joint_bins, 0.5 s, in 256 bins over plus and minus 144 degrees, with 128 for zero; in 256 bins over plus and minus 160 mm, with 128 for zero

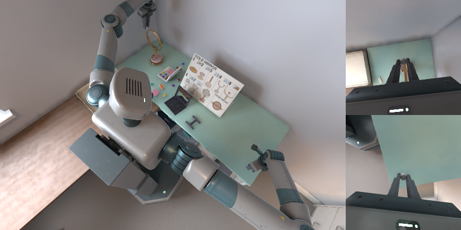R joints 43 97 -70 119 81 -64 -38, 352 -571 71, 0 0 -100, 89 -46 0, 21. L joints 103 40 -103 42 85 -92 83, 759 580 307, 3 25 -97, 99 -13 -1, 21. Torso joints 704. Base. Camera -66 -281 1110, 36 27 -89, 59 -81 0

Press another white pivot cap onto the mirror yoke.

128 128 128 128 128 128 128 18 128 128 128 128 128 128 128 19 128 128 128 128
